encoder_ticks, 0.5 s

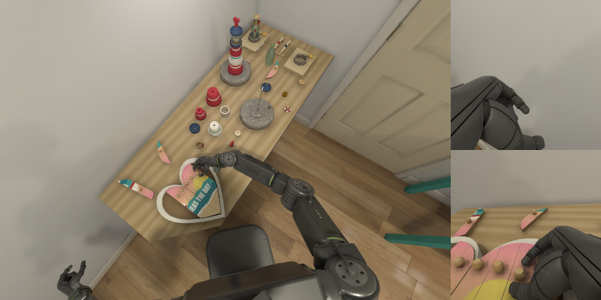R joints 44 10 -67 59 96 -37 -5, 504 115 867, -42 60 -68, 82 57 0, 15, tips 13 20 104, 13 59 105, 6 37 62, -8 34 55, -18 33 50. L joints -47 13 55 120 22 -37 88, 223 600 960, 76 8 -65, 11 -99 0, 21, tips 12 -16 105, 13 -63 105, 5 -37 62, -8 -34 56, -18 -33 50. Torso joints 820. Base. Camera 245 7 1792, 34 -4 -94, -20 -98 -3
2548,2161,1283,2721,3146,1632,1995,15,13,20,104,13,59,105,6,37,62,-8,34,55,-18,33,50,1511,2191,2670,3409,2298,1624,3049,21,12,-16,105,13,-63,105,5,-37,62,-8,-34,56,-18,-33,50,820,0,0,2048

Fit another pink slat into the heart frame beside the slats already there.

2513,2380,1266,3076,2859,1831,2324,16,13,19,104,13,59,105,6,37,63,-8,34,55,-18,33,51,1443,2355,2608,3419,2479,1649,2968,16,13,-18,104,13,-60,105,5,-37,63,-8,-34,56,-18,-33,50,820,0,0,2048
